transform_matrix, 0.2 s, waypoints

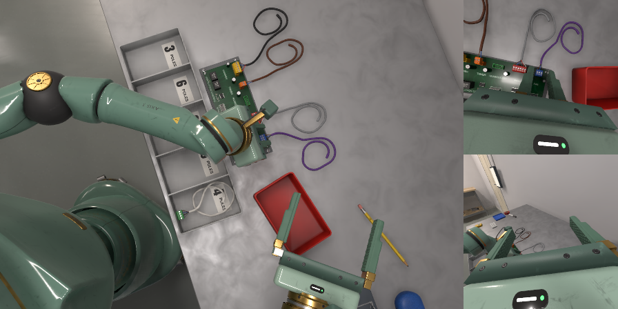R 466 -380 321, 95 28 -14, 29 -95 13, 110. L 544 -221 70, 40 -29 -87, -57 -82 1, 27. Camera 397 -238 870, 9 6 -99, 59 -81 1
right matrix: 0.099 0.295 0.950 0.466 0.170 -0.946 0.276 -0.380 0.980 0.134 -0.144 0.321; gripper: 0.110
left matrix: 0.718 -0.569 0.400 0.544 -0.489 -0.822 -0.292 -0.221 0.495 0.014 -0.869 0.070; gripper: 0.027

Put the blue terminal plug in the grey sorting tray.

right matrix: 0.099 0.295 0.950 0.466 0.170 -0.946 0.276 -0.380 0.980 0.135 -0.144 0.321
left matrix: 0.718 -0.569 0.400 0.544 -0.489 -0.822 -0.291 -0.221 0.495 0.014 -0.869 0.059
